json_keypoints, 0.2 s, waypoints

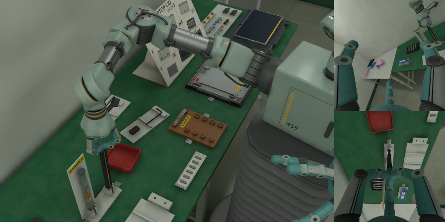R 470 -458 1004, 2 0 -100, 32 95 1, 0, tips 0 -5 132, 6 3 132, -5 4 132. L 429 55 1255, 61 -79 -11, -78 -56 -28, 142, tips 0 82 147, 71 -41 147, -71 -41 147. Base. Camera 894 127 1881, -54 -44 -72, -63 78 0
{"right": {"points": [468.4, -457.9, 1124.2, 467.0, -467.1, 1004.1, 473.5, -448.1, 1004.3], "thumb": [0.0, -5.3, 131.6], "index": [6.1, 3.4, 131.6], "middle": [-4.9, 3.6, 131.9]}, "left": {"points": [356.4, 149.8, 1267.6, 366.4, 9.7, 1232.5, 492.5, 101.2, 1277.3], "thumb": [0.0, 82.0, 146.6], "index": [71.1, -41.0, 146.5], "middle": [-71.1, -41.0, 146.5]}, "base": [0.0, 0.0, 0.000]}

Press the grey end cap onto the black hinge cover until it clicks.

{"right": {"points": [468.0, -458.1, 1110.5, 462.6, -474.8, 990.4, 474.4, -440.4, 990.6], "thumb": [0.0, 11.4, 118.2], "index": [-15.7, -8.8, 109.7], "middle": [17.8, -10.3, 109.0]}, "left": {"points": [357.1, 149.4, 1267.5, 367.1, 9.3, 1232.3, 493.2, 100.8, 1277.2]}, "base": [0.1, -0.1, 0.000]}
